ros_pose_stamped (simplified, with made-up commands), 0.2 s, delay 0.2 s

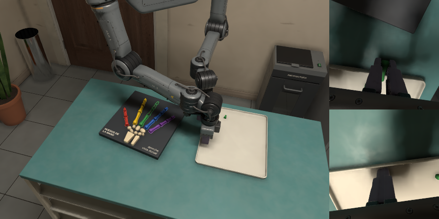R 412 7 16, 1 0 -100, -78 62 -1, 0. L 289 57 22, 0 1 -100, -75 66 1, 14. Base. Camera 948 -439 892, -63 30 -72, 43 90 0
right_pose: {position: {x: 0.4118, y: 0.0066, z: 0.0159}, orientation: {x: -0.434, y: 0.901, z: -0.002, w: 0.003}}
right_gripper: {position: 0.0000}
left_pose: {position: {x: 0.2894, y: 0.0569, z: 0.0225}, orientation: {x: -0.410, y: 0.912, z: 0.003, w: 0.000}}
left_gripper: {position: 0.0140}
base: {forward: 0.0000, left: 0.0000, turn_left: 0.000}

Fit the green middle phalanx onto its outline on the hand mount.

right_pose: {position: {x: 0.4051, y: 0.0024, z: -0.0041}, orientation: {x: -0.434, y: 0.901, z: -0.001, w: 0.002}}
left_pose: {position: {x: 0.2900, y: 0.0539, z: 0.0275}, orientation: {x: -0.409, y: 0.912, z: -0.001, w: 0.002}}
left_gripper: {position: 0.0000}
